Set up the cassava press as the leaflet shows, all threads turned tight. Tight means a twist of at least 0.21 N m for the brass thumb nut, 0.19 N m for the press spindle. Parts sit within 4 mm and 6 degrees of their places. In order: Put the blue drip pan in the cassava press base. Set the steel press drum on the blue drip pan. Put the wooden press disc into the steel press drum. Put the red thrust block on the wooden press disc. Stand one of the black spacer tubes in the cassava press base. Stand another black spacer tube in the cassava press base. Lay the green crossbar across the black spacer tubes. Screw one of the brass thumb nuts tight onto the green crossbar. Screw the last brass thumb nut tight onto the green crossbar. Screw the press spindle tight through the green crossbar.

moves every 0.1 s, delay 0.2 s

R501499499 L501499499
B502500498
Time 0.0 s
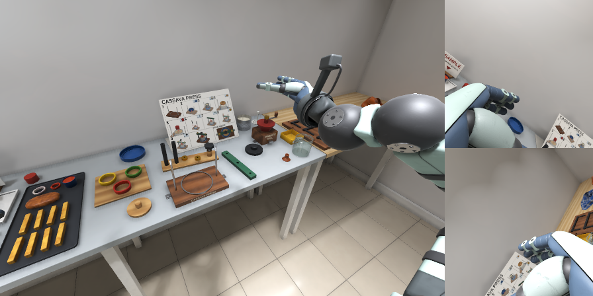C534 R529528361423493563562510578081t513490603i518589604m503590605r489590602e606552294 L405561300551502586586496449081t513510603i518411604m503411605r489410602e383579183 E477535

B508500492
B516501485
L499501502 B524501477
B532501470
B539501463
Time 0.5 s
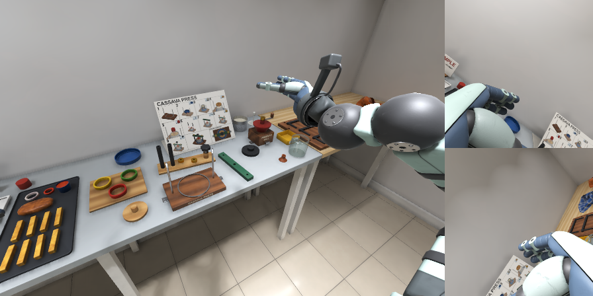C534 R529528361423493563562510578081t513490603i518589604m503590605r489590602e605552295 L405560300551501586586496449081t513510603i518411604m503411605r489410602e382579184 E477535

B544502458
B549501452
R501500499 B553501448
B556501446
B559501444
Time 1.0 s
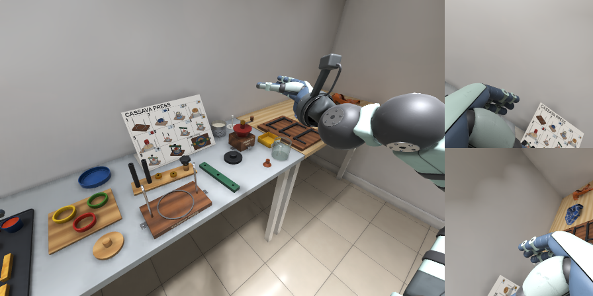C534 R529528361423493563562510578081t513490603i518589604m503590605r489590602e606552294 L405561300551501586586496449081t513510603i518411604m503411605r489410602e383579183 E477535

B559500444
B560500443
B557501444
B555501446
B551501450
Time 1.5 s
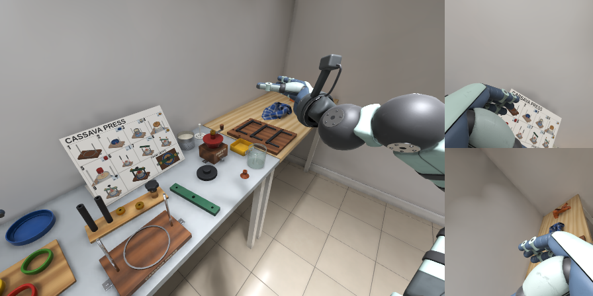C534 R530528361423493563562510578081t513490603i518589604m503590605r489590602e606552293 L405561299551502586586495449081t513510603i518411604m503411605r489410602e383579182 E477535

B548501455
B542501460
B535501466
B529501472
B521501480
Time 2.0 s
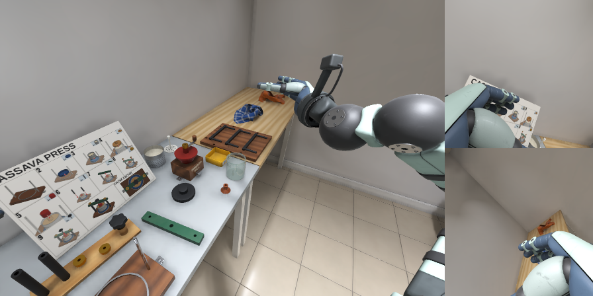C534 R530528360423493563562510578081t513490603i518589604m503590605r489590602e606552292 L405561299551502586586495449081t513510603i518411604m503411605r489410602e384579182 E477535

B514501487
B506500494
hold
hold
hold
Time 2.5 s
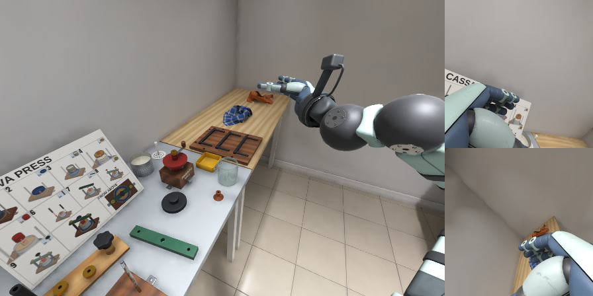C534 R530528360423493563562510578081t513490603i518589604m503590605r489590602e606552293 L405560299551502586586496449081t513510603i518411604m503411605r489410602e383579182 E477535

hold
hold
E505501
R501499498 L501499498 E524503
E552507
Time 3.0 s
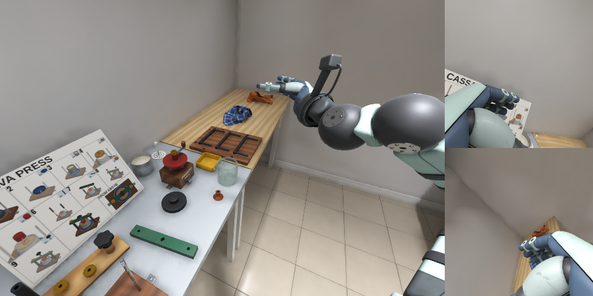C534 R530528361423493563563510577081t513490603i518589604m503590605r489590602e606552293 L405561300552502586586496449081t513510603i518411604m503411605r489410602e383579183 E477535

E585511
E614514
E636517
E649519
E651519
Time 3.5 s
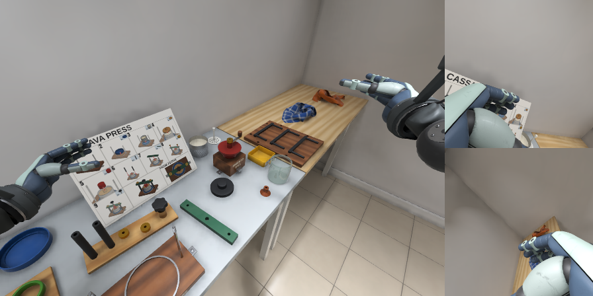C538 R586527335459493591591510541081t513490603i518589604m503590605r489590602e624551241 L448559336584502554554496416081t513510603i518411604m503411605r489410602e376577242 E503538

E643518
E624516
E597512
E563508
hold
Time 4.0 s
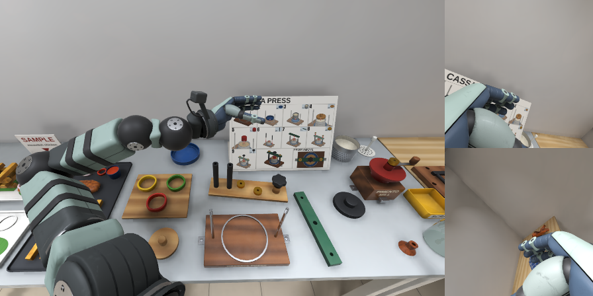C543 R636525252531493595595510470081t513490603i518589604m503590605r489590602e602549157 L535557346599502483483496402081t513510603i518411604m503411605r489410602e418576324 E545543

hold
hold
hold
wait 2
L498500500
L494507507499498504500t500497501i500503501m500504500r500504500
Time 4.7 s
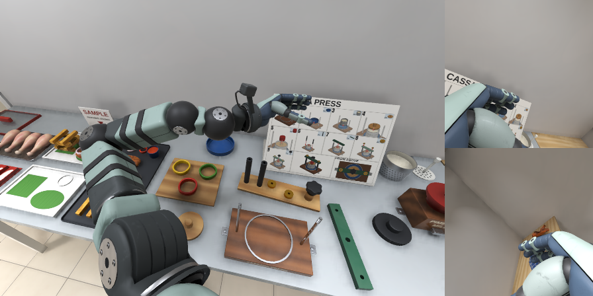C544 R638524236542493591591510459081t513490603i518589604m503590605r489590602e592548146 L548557342596502472472496404081t513510603i518411604m503411605r489410602e429575334 E552544

L488515516498497509500t500493501i500507501m500507500r500507500
L482521524498495513500t500490501i500510501m500510500r500510500
L479526529497494515500t500489500i500510500m500510500r500510500
L478529532497494517500t500490500i500510500m500511500r500511500
L478530533497493518500t500490500i500510500m500511500r500511500
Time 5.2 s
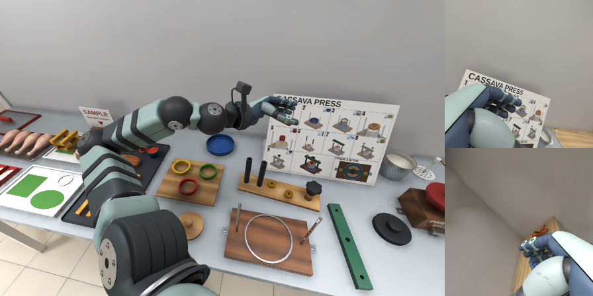C544 R638524236542493591591510459081t513490603i518589604m503590605r489590602e593548146 L541567352596517478480488403066t513500605i518422606m503421605r490421602e427579332 E552544

L478530532496493518500t500489500i500510500m500511500r500511500
L478529532497493517500t500488500i500511500m500511500r500511500
L478530533497493517500t500489500i500511500m500511500r500511500
L478530533497493518500t500492500i500505500m500505500r500505500
L479530532497493518500t500497500i500504500m500504500r500504500
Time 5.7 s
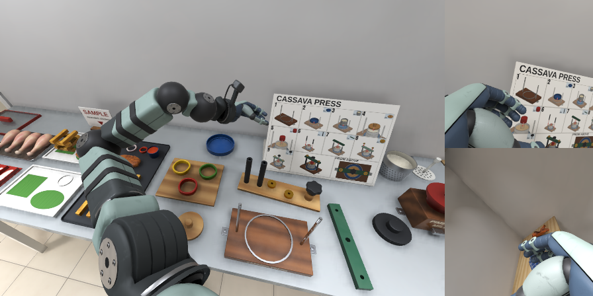C544 R638524237542493591591510459081t513490603i518589604m503590605r489590602e593548146 L528585370587547487498477403032t513483605i518439606m503438605r490438602e427577332 E552544

L479530532497493518500i500503500m500501500
L479530532496493517500t500493498i500506498m500504499
L479530533497493517500t500499500i500500499m500501500
L479531533497493518500i500498500
L479529533497493517500
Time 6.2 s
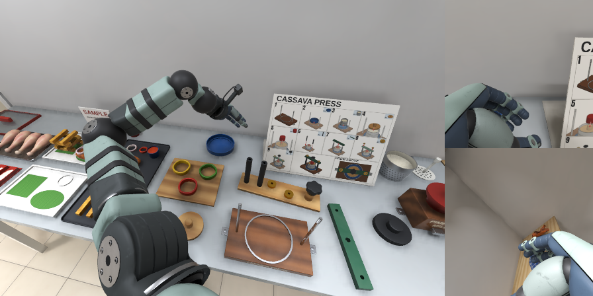C544 R638524236542493591591510459081t513490603i518589604m503590605r489590602e593548146 L516603388569572492519472406020t513477604i518445604m503443605r490442602e433570336 E552544

L479530533497493517500
L480530532497493517500
L480531533497493518500
L480530533497494517500
L481530532497494517500
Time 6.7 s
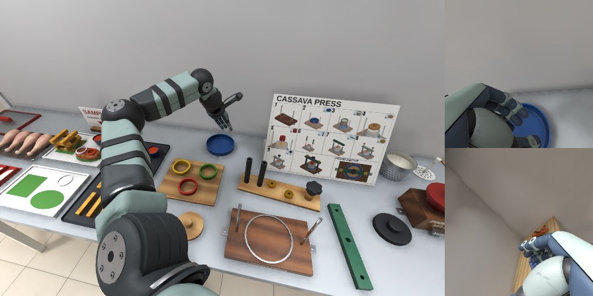C544 R638524236542493591591510459081t513490603i518589604m503590605r489590602e593548146 L503623409539592493541476412024t513479605i518442605m503443605r490442602e448562342 E552544

L482528530497494516500
L485522524498495513500
L489514516500496509500
L494506508
L497501501500499501500
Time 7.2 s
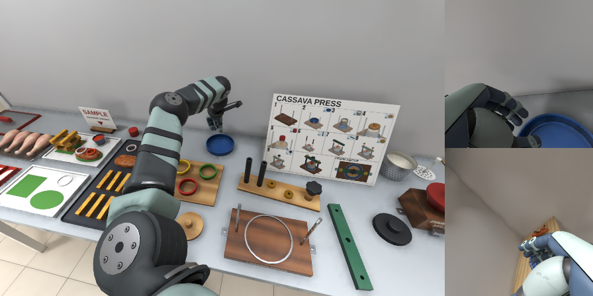C544 R638524236542493591591510459081t513490603i518589604m503590605r489590602e592548145 L494635421518598491553482417024t513479605i518442605m503443605r490442602e472563346 E552544

hold
hold
L500499499
hold
L496504500
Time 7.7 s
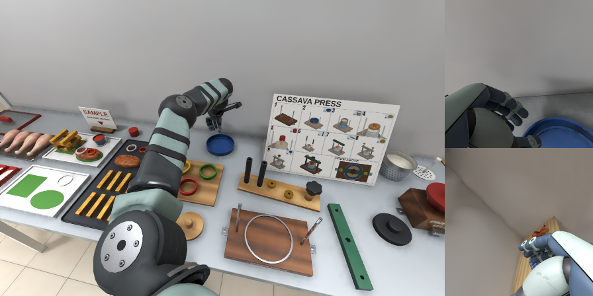C544 R638524236542493591591510459081t513490603i518589604m503590605r489590602e592548146 L493635422517598491553483417024t513479605i518442605m503443605r490442602e474563347 E552544

L489512501
L485519501
L487521501
L490521501
L495518500
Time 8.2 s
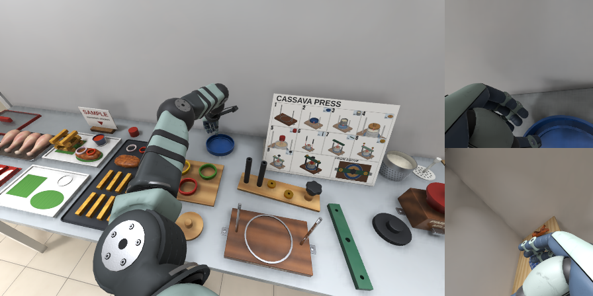C544 R638524236542493591591510459081t513490603i518589604m503590605r489590602e592548145 L488644423517598491553483417024t513479605i518442605m503443605r490442602e472567347 E552544

L498512499
L500505498
hold
hold
Lm500498501
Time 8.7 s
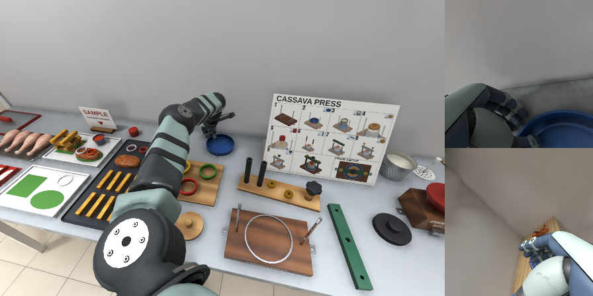C544 R638524236542493591591510459081t513490603i518589604m503590605r489590602e592548146 L487648423517598491554483417024t513479605i518442605m504443605r490442602e472570348 E552544

Lt500496500i500503500m500502501r500504500
Lt500494500i500504500m500504501r500505500
Li500504500r500505500
Lt500501499i500504500m500504500r500505500
Li500504500m500504500r500505500
Lt500502500i500505500m500504500r500505500
Li500505500m500504500r500505500
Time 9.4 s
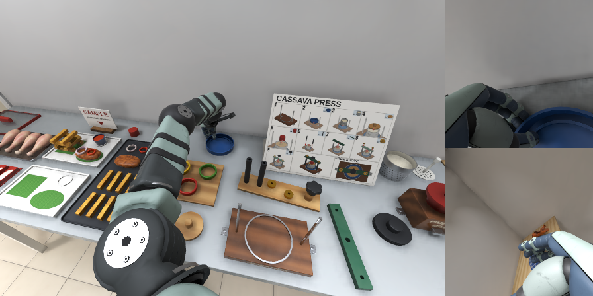C544 R638524236542493591591510459081t513490603i518589604m503590605r489590602e592548146 L487648423517598491554483417015t513476604i518447605m504449605r490449602e472570348 E552544

Li500505500m500504500r500505500
Li500505500m500500501r500505500
Li500505500m500498501
Lt500493499i500503499m500501500r500503500
Lt502479493i499509495m500505498
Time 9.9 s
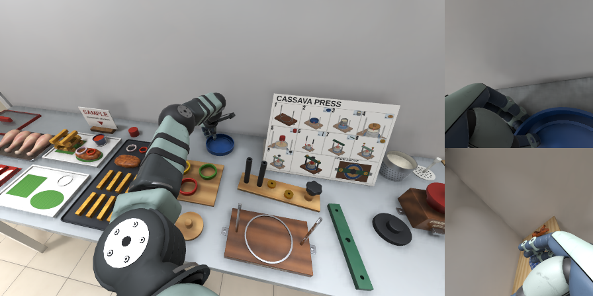C544 R638524236542493591591510459081t513490603i518589604m503590605r489590602e592548146 L487648423517598491554483417011t513477605i518454606m504454605r489457603e472570348 E552544

Lt504468486i499515491m500509495
Lt504468484i499518490
Lm501509496r500501500
Lt504471485i500519491m501509496r500502499
Lm501510496r500503499
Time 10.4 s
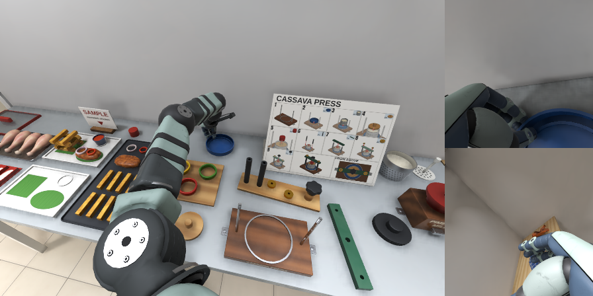C544 R638524236542493591591510459081t513490603i518589604m503590605r489590602e592548146 L487648423517598491554483417001t513470603i516456604m503456604r489459603e472570348 E552544

Lt503470484m501510495r501506497
hold
L500494499
L500484499
L500479498501502501500
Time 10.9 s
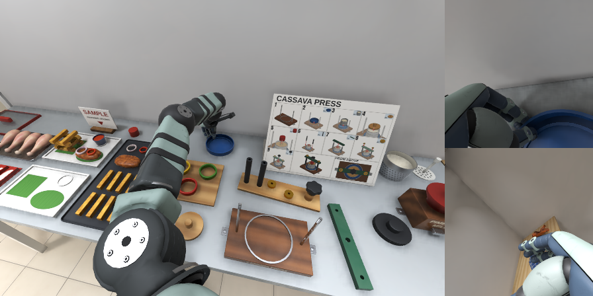C544 R638524236542493591591510459081t513490603i518589604m503590605r489590602e592548146 L487648423517598491554483417001t514470603i517457605m506456605r489461602e472570348 E552544

L502481495501505501500
L505484492500509500500
L509483489500513500500e483492498
L512481486500516500500
L514480485500518499500
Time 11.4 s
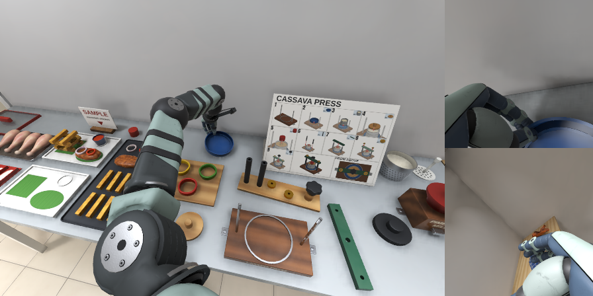C544 R638524236542493591591510459081t513490603i518589604m503590605r489590602e592548145 L489639421516598489545483412000t514471604i517460604m506457604r489462601e465564346 E552544

L514480484500518500500
L515480483500518500500
L516480483500518500500
L515481484500518500500
L515481483499518500500
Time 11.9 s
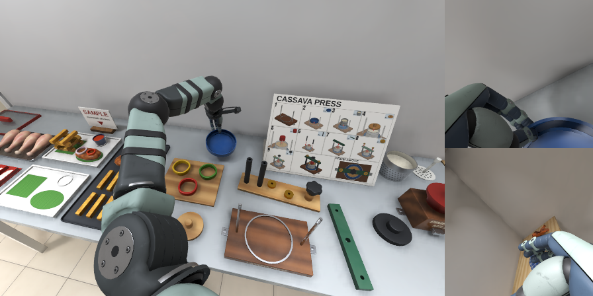C544 R638524236542493591591510459081t513490603i518589604m503590605r489590602e592548146 L498629413512598485513484402000t514471604i517460604m506457604r489462601e456560344 E552544

L515481482499518500500
L516481482500518500500
L517481482500517500500
L517481481500517500500
L517481481500518500500
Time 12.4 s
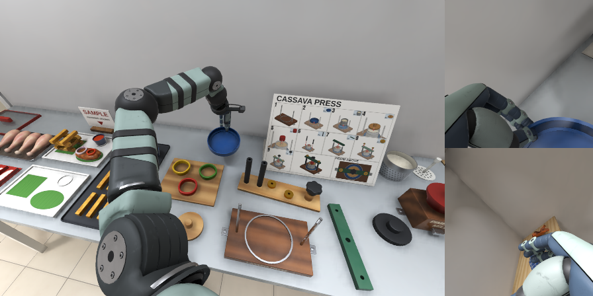C544 R638524236542493591591510459081t513490603i518589604m503590605r489590602e592548146 L507619404506598483479484404000t514471604i517460604m506457604r489462601e452557342 E552544

L517481481499518500500
L518482481500518500500
L520483480500518500500
L521484480500518500500
L522485481500518500500
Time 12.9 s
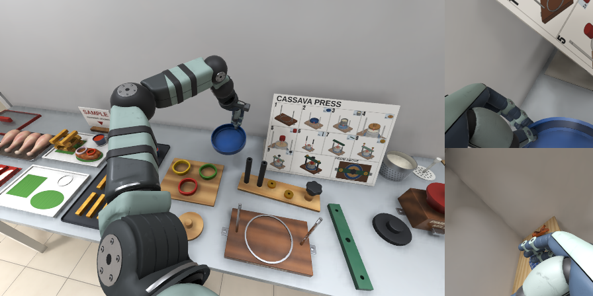C544 R638524236542493591591510459081t513490603i518589604m503590605r489590602e592548146 L517610395500598482447485416000t514471604i517460604m506457604r489462601e453553342 E552544

L523486481500518500500e515494502
L525487482499518500500
L524487483499517500500
L521488485500515500500
L515490488500511500500
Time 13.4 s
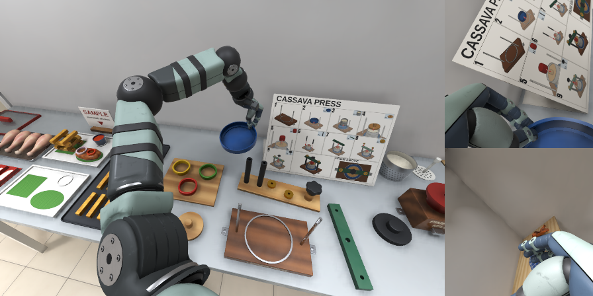C544 R638524236542493591591510459081t513490603i518589604m503590605r489590602e592548146 L530603385494598482422485439000t514471604i517460604m506457604r489462601e460548342 E552544

L509494492500507500500
L503497496
hold
hold
hold
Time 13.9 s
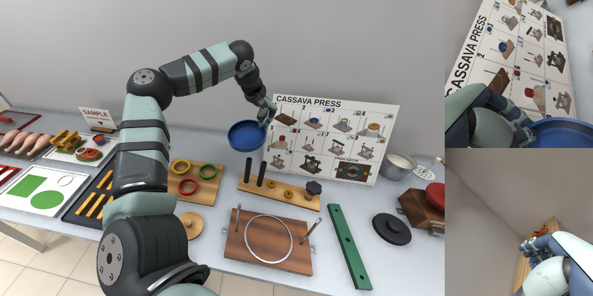C544 R638524236542493591591510459081t513490603i518589604m503590605r489590602e592548146 L536599381492598484414485451000t514471604i517460604m506457604r489462601e463546342 E552544

hold
L498498498
hold
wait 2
B500499502
B500494507
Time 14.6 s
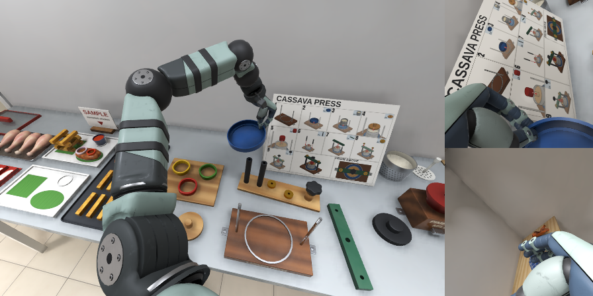C544 R638524236542493591591510459081t513490603i518589604m503590605r489590602e592548146 L535599381492598484414485451000t514471604i517460604m506457604r489462601e463546342 E552544

B501488516
B502482524
B503476532
B504470540
B505465547
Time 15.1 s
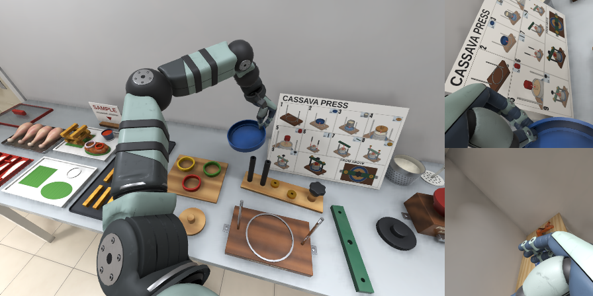C544 R638524236542493591591509459081t513490603i518589604m503590605r489590602e593548145 L536599381492598484414485451000t514471604i517460604m506457604r489462601e463546341 E552544

B505460553
B506455560
B507452565
B508449569
B509445574
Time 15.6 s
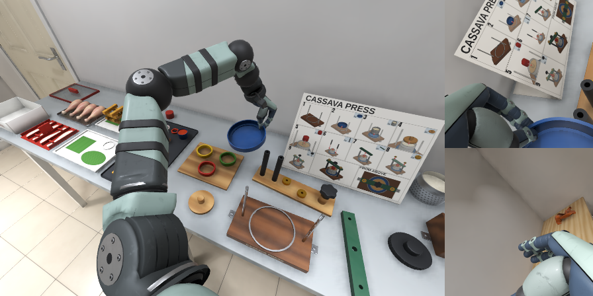C544 R638524236542493591591510459081t513490603i518589604m503590605r489590602e593548146 L536599381492598484414485451000t514471604i517460604m506457604r489462601e463546342 E552544

B509443576
B510441579
B510440581
B510441581
B510441581
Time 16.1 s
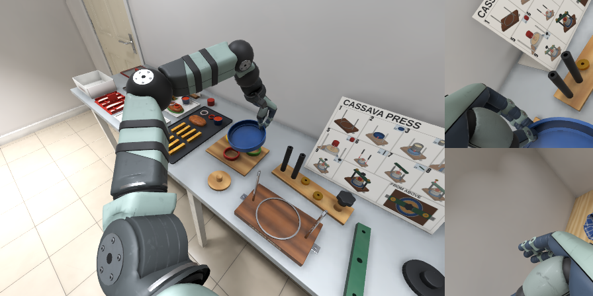C544 R638524236542493591591510459081t513490603i518589604m503590605r489590602e593548146 L536599381492598484414485451000t514471604i517460604m506457604r489462601e463546342 E552544

B510441580
B509442578
B509443577
B509446573
B508449568
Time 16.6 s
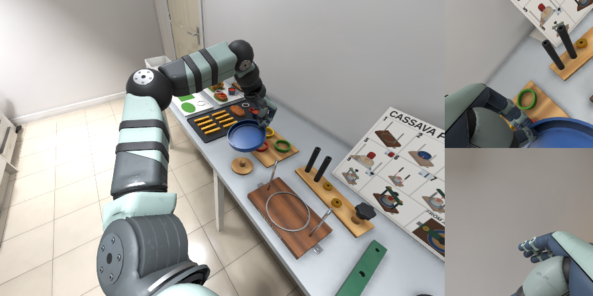C544 R638524236542493591591510459081t513490603i518589604m503590605r489590602e588548145 L535599381492598484414485451000t514471604i517460604m506457604r489462601e464546345 E552544

B507453563
B506457559
B505461553
B504466545
B504472537
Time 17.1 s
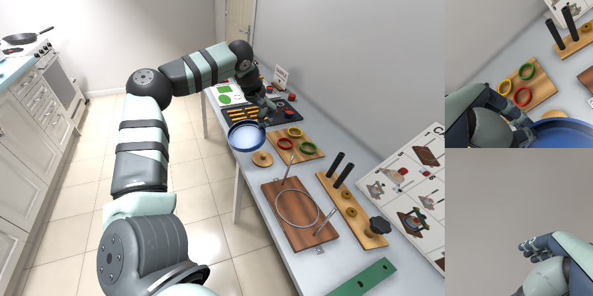C544 R638525236542493591591510459081t513490603i518589604m503590605r489590602e592548146 L535599381492598484414485451000t514471604i517460604m506457604r489462601e463546342 E552544

B503478530
B502484523
B501490514
B500495506
hold
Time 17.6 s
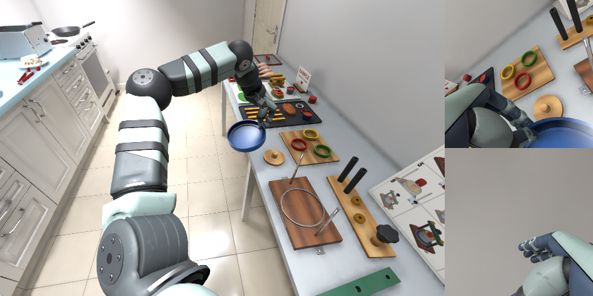C544 R638525236542493591591510459081t513490603i518589604m503590605r489590602e592548146 L535599381492598484414485451000t514471604i517460604m506457604r489462601e462546342 E552544

hold
hold
hold
hold
hold
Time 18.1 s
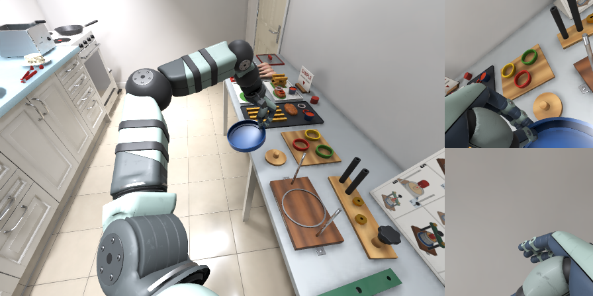C544 R638524236542493591591510459081t513490603i518589604m503590605r489590602e592548145 L535599381492598484414485451000t514471604i517460604m506457604r489462601e463546341 E552544

hold
hold
E493501
E473503
E442506
E408510
